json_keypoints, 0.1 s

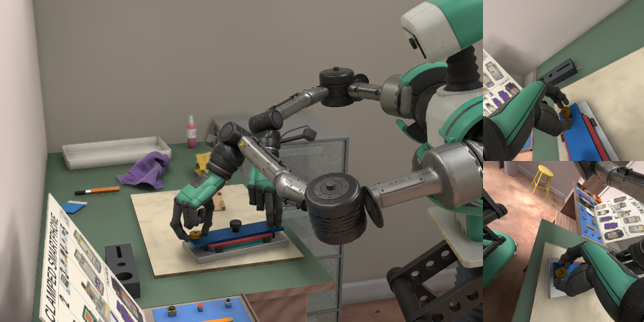R 434 -71 63, -4 -1 -100, 3 100 -1, 27, tips 16 26 124, 24 68 126, 6 68 125, -10 41 60, -21 40 54. L 606 15 63, -3 -1 -100, -88 -47 4, 28, tips 14 -25 124, 24 -68 126, 6 -68 125, -10 -40 65, -22 -40 59. Base. Camera 467 1238 599, 3 -96 -29, -100 -3 0
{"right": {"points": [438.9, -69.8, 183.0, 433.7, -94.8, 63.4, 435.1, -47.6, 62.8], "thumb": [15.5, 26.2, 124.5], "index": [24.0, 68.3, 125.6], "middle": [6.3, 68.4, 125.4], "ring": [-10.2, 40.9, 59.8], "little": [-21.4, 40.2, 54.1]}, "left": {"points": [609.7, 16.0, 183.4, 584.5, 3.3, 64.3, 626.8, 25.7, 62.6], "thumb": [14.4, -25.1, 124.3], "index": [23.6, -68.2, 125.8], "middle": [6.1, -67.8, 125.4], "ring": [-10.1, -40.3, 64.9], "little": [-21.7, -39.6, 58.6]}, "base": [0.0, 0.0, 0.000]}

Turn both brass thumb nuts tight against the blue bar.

{"right": {"points": [438.4, -69.7, 182.6, 437.1, -89.0, 62.7, 430.7, -52.1, 62.7], "thumb": [14.7, 30.4, 124.4], "index": [24.0, 62.3, 125.6], "middle": [6.3, 64.0, 125.2], "ring": [-10.3, 39.7, 65.9], "little": [-20.7, 39.0, 59.5]}, "left": {"points": [610.7, 14.8, 182.4, 590.2, 2.4, 63.3, 619.5, 26.5, 61.8], "thumb": [15.4, -30.2, 124.3], "index": [23.6, -61.3, 125.8], "middle": [6.1, -62.8, 125.4], "ring": [-10.1, -40.4, 66.5], "little": [-20.7, -39.2, 60.0]}, "base": [0.0, -0.1, 0.000]}
